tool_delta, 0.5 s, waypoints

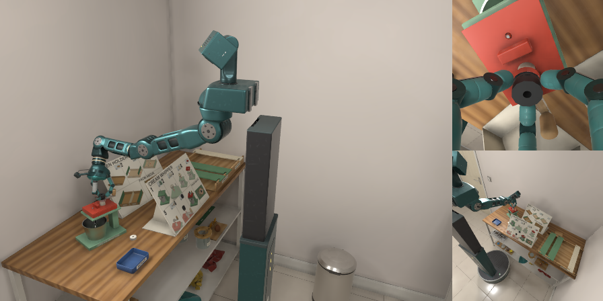R -571 803 1426, -1 100 1, 10 -1 99, 33, tips 0 -25 151, 21 12 152, -21 12 152. Base. Camera 1861, 1 37 93, 100 -2 0

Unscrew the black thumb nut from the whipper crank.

R499501500500499583506t500498501i502501501m497502501
